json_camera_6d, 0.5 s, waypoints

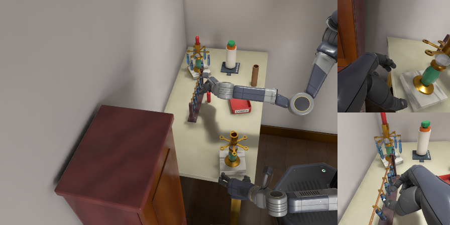R 161 -110 1576, -54 35 77, 38 -71 59, 9, tips 15 30 124, 15 63 125, 6 44 74, -10 40 66, -21 39 60. L 264 259 1286, 7 -13 99, 100 4 -6, 76, tips 15 -1 125, 24 -92 126, 6 -92 125, -10 -40 66, -21 -39 60. Base. Camera 1215, -11 -67 -73
{"right": {"position": [0.161, -0.110, 1.576], "rotation": [-0.748, -0.615, -0.250, 0.385, -0.708, 0.592], "gripper": 0.009, "thumb": [0.015, 0.030, 0.124], "index": [0.015, 0.063, 0.125], "middle": [0.006, 0.044, 0.074], "ring": [-0.010, 0.040, 0.066], "little": [-0.021, 0.039, 0.060]}, "left": {"position": [0.264, 0.259, 1.286], "rotation": [0.028, -0.991, -0.132, 0.997, 0.037, -0.064], "gripper": 0.076, "thumb": [0.015, -0.001, 0.125], "index": [0.024, -0.092, 0.126], "middle": [0.006, -0.092, 0.125], "ring": [-0.010, -0.040, 0.066], "little": [-0.021, -0.039, 0.060]}, "base": [0.000, 0.000, 0.000]}

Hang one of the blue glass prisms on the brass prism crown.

{"right": {"position": [0.140, -0.097, 1.606], "rotation": [-0.740, -0.625, -0.249, 0.393, -0.702, 0.594], "gripper": 0.009, "thumb": [0.015, 0.030, 0.125], "index": [0.015, 0.064, 0.126], "middle": [0.006, 0.044, 0.075], "ring": [-0.010, 0.040, 0.066], "little": [-0.020, 0.039, 0.060]}, "left": {"position": [0.264, 0.259, 1.286], "rotation": [0.029, -0.991, -0.133, 0.997, 0.037, -0.063], "gripper": 0.076, "thumb": [0.015, -0.001, 0.125], "index": [0.024, -0.091, 0.126], "middle": [0.007, -0.092, 0.126], "ring": [-0.010, -0.040, 0.066], "little": [-0.021, -0.039, 0.060]}, "base": [0.000, 0.000, 0.000]}
